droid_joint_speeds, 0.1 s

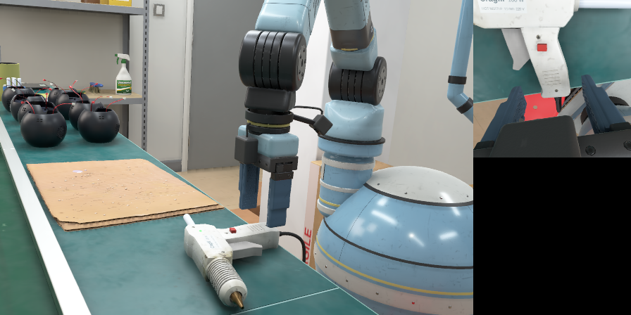R joints -79 43 6 90 -6 48 42, 250 717 62, 0 -1 -100, 72 -70 1, 70. Camera 102 1416 316, 26 -94 -24, -96 -28 6

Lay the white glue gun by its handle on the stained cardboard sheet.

[-0.01, 0.09, -0.06, 0.03, 0.16, -0.14, -0.23, 0.26]
